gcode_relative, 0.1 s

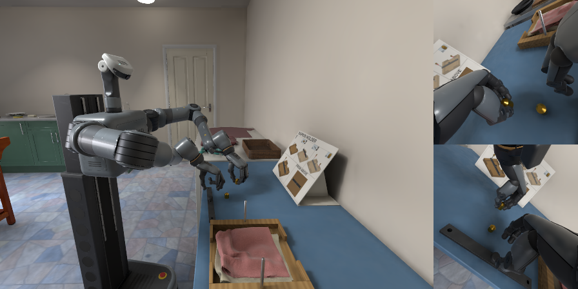R 461 45 81, 0 0 -100, 96 27 0, 43, tips 17 17 124, 26 76 125, 6 76 124, -13 40 66. L 569 140 77, 0 0 -100, -91 41 0, 13, tips 16 -31 123, 25 -60 124, 6 -60 124, -13 -55 121. Base. Camera 647 -807 502, -18 95 -25, 98 18 0

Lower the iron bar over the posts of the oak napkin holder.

T1 G91 G1 X-0.8 Y-0.9 Z-3.8 A0.0 B0.0 C0.0 S42.9
T2 G91 G1 X0.0 Y0.0 Z0.0 A0.0 B0.0 C0.0 S0.3
